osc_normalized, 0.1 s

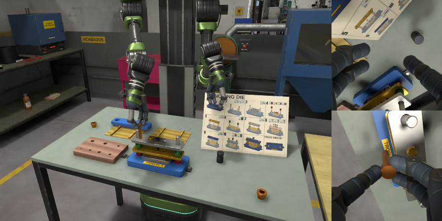R 703 67 1099, -9 2 -100, -97 21 9, 9, tips 0 -14 144, 12 12 146, -12 13 146. L 462 340 1122, 0 0 -100, 77 64 0, 41, tips 0 29 145, 12 -28 146, -12 -29 147. Base. Camera 1504 453 1540, -87 -29 -40, -31 95 -2

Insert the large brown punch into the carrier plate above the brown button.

[-0.054, 0.103, 0.006, 0.000, 0.000, 0.000, 1.00, 0.000, 0.000, 0.000, 0.000, 0.000, 0.000, 0.000, 0.000, 0.000, 0.000, 0.000, 0.000, 0.000, 0.000, 0.000, 0.35, 0.000, 0.000, 0.000, 0.000, 0.000, 0.000, 0.000, 0.000, 0.000, 0.000, 0.000, 0.000]
